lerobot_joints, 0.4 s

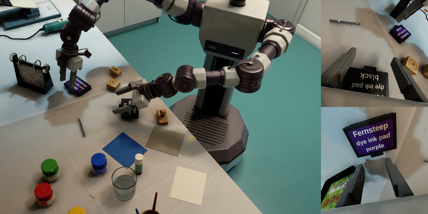R joints -40 130 16 75 -53 27 130, 543 -566 809, 23 -9 -97, 34 94 0, 47. L joints 93 -9 -99 68 -25 3 -75, 560 -335 809, 19 -82 -55, -94 -31 14, 82. Torso joints 488. Camera 1373 65 1755, -66 -18 -73, -33 94 7
{"right_j1.pos": -40.5, "right_j2.pos": 130.0, "right_j3.pos": 15.9, "right_j4.pos": 75.4, "right_j5.pos": -52.9, "right_j6.pos": 27.3, "right_j7.pos": 130.2, "right_grip.pos": 45, "left_j1.pos": 93.0, "left_j2.pos": -9.3, "left_j3.pos": -98.6, "left_j4.pos": 68.2, "left_j5.pos": -25.5, "left_j6.pos": 2.7, "left_j7.pos": -75.2, "left_grip.pos": 79, "t1.pos": 487.6}

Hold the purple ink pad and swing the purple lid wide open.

{"right_j1.pos": -41.3, "right_j2.pos": 130.7, "right_j3.pos": 16.8, "right_j4.pos": 75.6, "right_j5.pos": -52.7, "right_j6.pos": 27.2, "right_j7.pos": 131.4, "right_grip.pos": 45, "left_j1.pos": 93.1, "left_j2.pos": -9.3, "left_j3.pos": -98.5, "left_j4.pos": 68.4, "left_j5.pos": -25.6, "left_j6.pos": 2.5, "left_j7.pos": -75.0, "left_grip.pos": 79, "t1.pos": 487.6}
